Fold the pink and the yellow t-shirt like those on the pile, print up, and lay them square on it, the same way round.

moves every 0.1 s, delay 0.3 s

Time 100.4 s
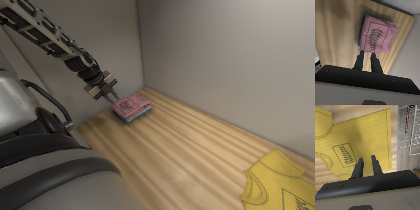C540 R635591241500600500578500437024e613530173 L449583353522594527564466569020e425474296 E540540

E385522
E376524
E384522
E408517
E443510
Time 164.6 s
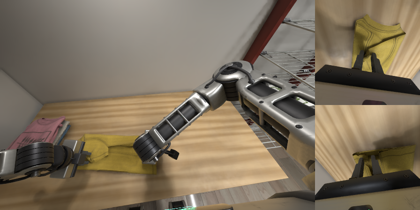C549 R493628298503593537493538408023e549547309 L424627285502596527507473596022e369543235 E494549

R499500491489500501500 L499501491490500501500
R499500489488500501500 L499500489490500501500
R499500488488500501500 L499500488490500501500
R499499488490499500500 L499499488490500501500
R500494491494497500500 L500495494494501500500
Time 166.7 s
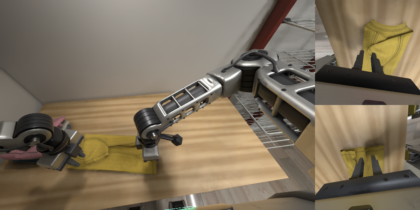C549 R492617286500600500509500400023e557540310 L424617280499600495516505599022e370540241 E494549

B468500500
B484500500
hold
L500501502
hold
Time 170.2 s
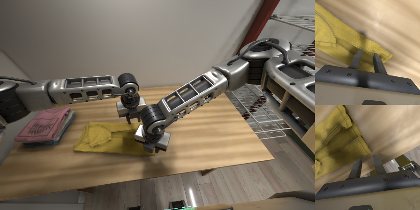C549 R492617290494600500596506471035e559534310 L472615322494600500596506528034e411547292 E494549

R500510502501493502500 L530515501499511502500
R500510502501493502500 L530515500500511502500
R500511501501493502500 L528514501500510502500
R500513501 L517515501500506501500
R499514500500499501500 L505516500
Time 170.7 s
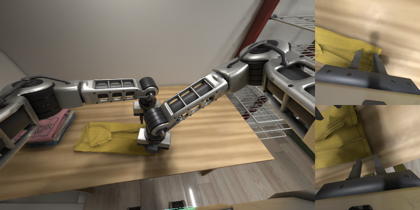C549 R492622291490599501599510488035e560535310 L486621324490599500599510505034e428550296 E494549

R499510499 L499511500500501500500
R500504500
hold
hold
hold
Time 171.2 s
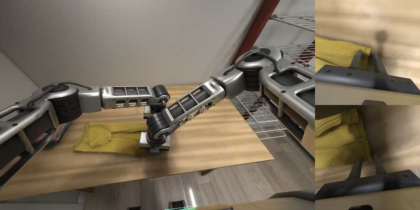C549 R492628292488599501599512495035e560539310 L494628324488599501599512494034e437554296 E494549

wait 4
R500502500 L499502501
R500504500 L498504501
R500505500 L498505500
R500505500 L498505500
R500506500 L498506500
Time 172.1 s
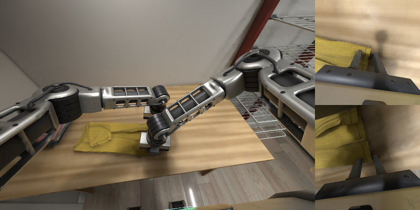C549 R492629292488599501599512495035e560540310 L494629325488599501599512494034e437554296 E494549

R500505500 L498505500
R500503501 L499503500
hold
hold
R499502500500500501497 L498501500500500501497
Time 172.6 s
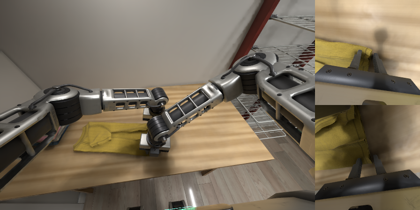C549 R492631292488599501599512495035e559542310 L493632325488599501599512494034e437555296 E494549

R497502501500500503500 L496501500500500503500
R495501501500500504497 L495501500500500504500
R494502501500500504500 L495502501500500504497
R494502500500500504497 L494502501500500504500
R493502500500500504500 L493502501500499504497
R494502500500500503497
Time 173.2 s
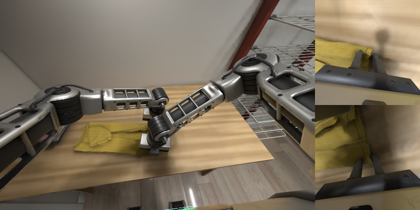C549 R492631292485599501599515495030e560542310 L492631325485599501599515494031e437555296 E494549

L495502501500500502497
R497502501500500502497
L497502501500500501497
R499502501500500501497
L498502501500500501497
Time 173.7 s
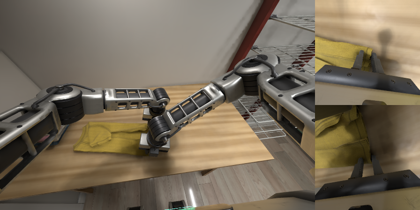C549 R490631292482598501598518495026e561542310 L491631325482598501598518495024e438555296 E494549

R499502500500500500494 L498502500500500501494
R498502500 L497501500500500500494
R497501500500500501495 L497501500500500500495
L498501501500500500496
R499501500500500500497 L500500500500500500497
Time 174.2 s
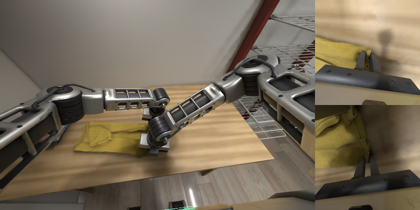C549 R490631292481598501598519495015e561543309 L490631325481598501598519495015e438555296 E494549

L500500500500499500497
R501501500500500500497
L501501501500500500500
hold
L500501500500500500497
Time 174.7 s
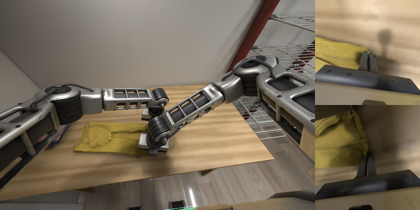C549 R489631292481598501598519495005e560543309 L490631325481598501598519495004e438555296 E494549

R502497500499500499500 L501496500500500499500
R504488500499500497504 L503488500500500497500
R506481500500500495500 L506481500500500496504
R509480499500500495500 L509480499500500496500
R512481499500500496500 L512481499500500496500
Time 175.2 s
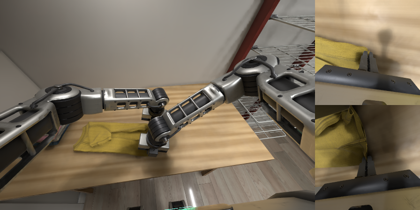C549 R490631292481598501598519495003e561543309 L490631325481598500598519495003e438555296 E494549

R513481500500500496500 L514481500500500496500
R513481500500500496500 L514481499500500496500
R513481499499500496500 L513481499500500496500
R513482499499500496500 L513482500500500496500
R514485500500500496500 L514485500499500497500
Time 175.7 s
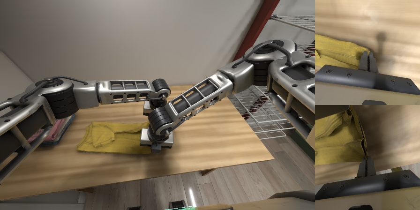C549 R495620292489599501599511495003e563534310 L495620324489599501599511495003e436550297 E494549

R515487500500500496500e508486498 L514486499499500497500
R515487499500500497500e507486497 L515486499500500496500
R515487499500500497500 L515487499500500496500
R515487499500500496500 L515487500500500497500
R515487499499500496500 L515487500500500497500
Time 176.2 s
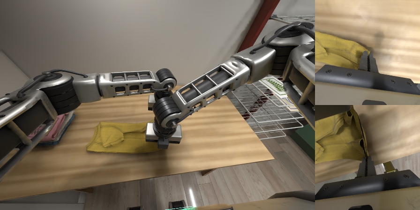C549 R502611291496600500600504495003e568526309 L502611324495600500600505495003e438547298 E494549

R515486500499500496500 L515487499500500496500
R516487499500500496500 L516488499500500496500
R516490499500500497500 L517489499500500497500
R517492499500500497500 L517491499500500497500
R518492499500500497500 L517492500500500497500
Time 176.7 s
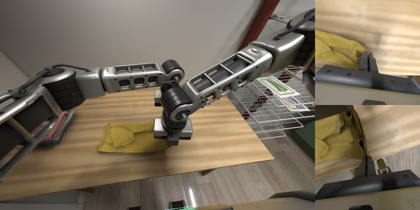C549 R511604291502600500600498495003e573519307 L511604324502600500600498495003e442544299 E494549

R518492499500500497500 L518492500500500496500
R518492500500500496500 L518492499500500496500
R514494500 L515494499
R507497500 L507497500
R502499499499500499500
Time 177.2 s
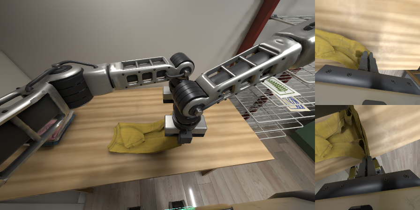C549 R520598290508600500600492495003e581515304 L520598323508600500600492495003e448543299 E494549

hold
hold
hold
hold
R488497501500500501500 L489496501500500499500
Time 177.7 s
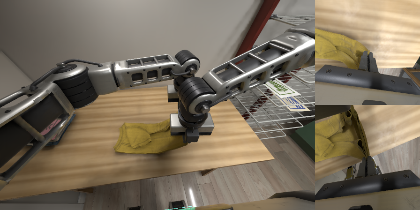C549 R524597290511599499599489495003e584514302 L524597323510599500599490495003e451542299 E494549

R477493501500500502500e482494507 L479492501500500498500
R472491501500500502500e478493507 L474491501500500497500
R473492501501500502500e477494506 L475492501499500497500
R474494501 L476494501
R475496501500500500500 L475496501500500499500
R475497501499500499500 L474498501500500499500
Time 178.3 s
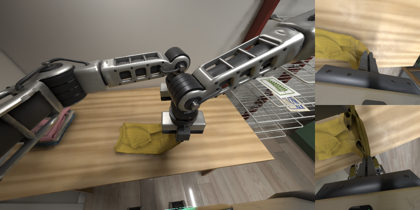C549 R518595290509600499599491495003e577512304 L518595323512599500599488495003e442542299 E494549

R475498501 L474498501500500498500
R474498501500500499500 L475498501
R475498501500500498500 L475498501500500498500
R475502502 L475502501499500498500
R475507501500500499500 L475507501499500497500
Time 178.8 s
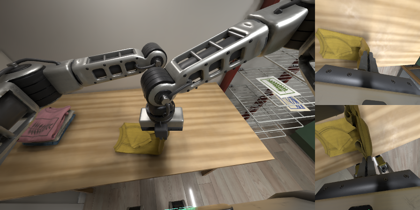C549 R502592291509600499599491495003e563512308 L503592324516599500599484495003e427542298 E494549

R475509501501500498500 L475509501500500496500
R474509501 L474509501500500496500
R474509501500500499500 L474509502500500496500
R475510502500500499500 L475510501499500496500
R477513502500500499500 L477513501499500497500
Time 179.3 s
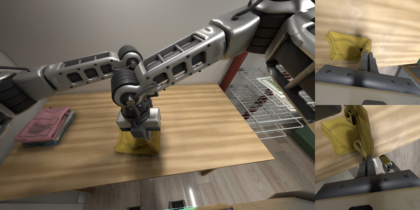C549 R488594292512599499599488495003e547514309 L489594325521598499598479495003e413544293 E494549

R480516501500500499500 L480516501500500497500
R481517501500500499500 L481517501500500496500
R481517501500500499500 L481517501500500496500
R480517500500500498500 L480517501500500496500
R481517500 L481517501500500496500
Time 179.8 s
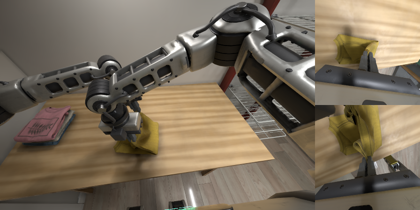C549 R475600293515599499599485495003e533521307 L476600325528596498596472495003e401548285 E494549

R484517501500499499500 L484517501500500496500
R488516501500500499500 L488517501500500496500e492504491
R490516501500500499500 L489517501500500497500
R490516500500500499500e490520494 L490516500500500497500
R489517500500500498500e489526492 L490516500500499496500
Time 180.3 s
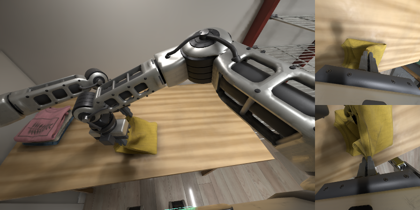C549 R465610293518598499598482495003e521529304 L466610326535594498593465495003e394553278 E494549

R490517500e491525492 L490516501500500496500
R492514500501500499500e491520492 L491515501500500496500
R493512501e494515493 L493513500500500496500
R493512500500499499500e496521492 L494512500500500497500
R495512500500500499500e498530491 L495512500500500497500
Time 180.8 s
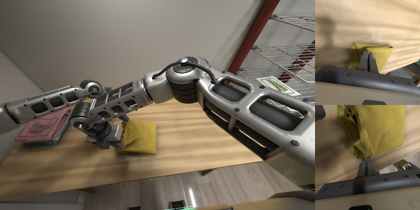C549 R459619293521598498598479495003e515540300 L460619326542591498591458495003e391556274 E494549

R497507500e500521494 L497507501
R500503501
hold
hold
R499500500500500499521 L500500500500500500520
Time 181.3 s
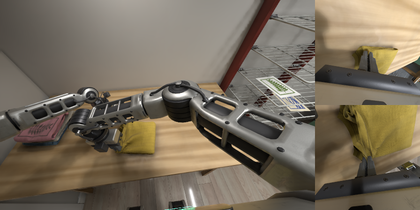C549 R456625294522598499597478495003e513552296 L457625326547588498588453495003e390559271 E494549

R499500500500500500500 L499500500500500501500
R496501499500500503500e503504500 L496501500500500505500
R493501500500500506500 L493502500500500511500
R491502501500500506500 L491502500500500514500
R491502501500500506500 L490502501501500514500
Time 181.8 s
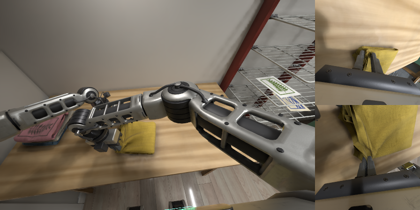C549 R456625294522597499597478495003e513552295 L457625327546589498589454495023e390559271 E494549

R490502500500500506500 L490502501501500513500
R490502501500500506500 L490502500500500513500
R488501501500500506500 L489501500500500513500
R488500501501500505500 L488500500501500512500
R487500500501500505500 L488499501501500511500
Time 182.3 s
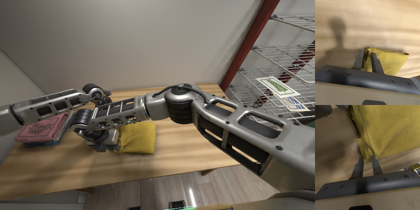C549 R451626294512599499599488495024e515554296 L452626327524597499597476495023e392556275 E494549

R488499500500500506500 L488498501500500511500
R494493500 L493493500500500507500
R499487500 L499487500
R501484500 L501485500
R501484500 L501484500
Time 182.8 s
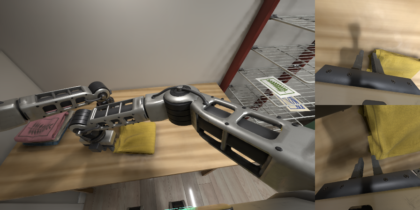C549 R444626294501600500600499495024e514554295 L446626327502600500600498495023e395553279 E494549

R501484500 L501484500
R501485500 L501485499
R501491500 L501491500
hold
hold
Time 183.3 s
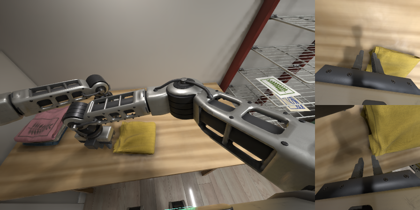C549 R444618294500600500600500495024e515550297 L446618327500600500600500495023e393550279 E494549

hold
R500500500
hold
R511498499 L504499498500500501514
R529494498 L512497496500500502500
R543491499 L519496494500500502500
R547491498 L520495494500500502500
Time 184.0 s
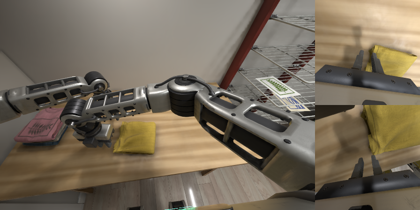C549 R445616294500600500600500495024e516549298 L446616327500600500600500495023e393549279 E494549

R547491497 L519495493500500502500
R547491497 L519496493500500502500
R547491497e544497508 L520496494500500503500
R547492498 L520495494
R547492498 L519495493500500502500
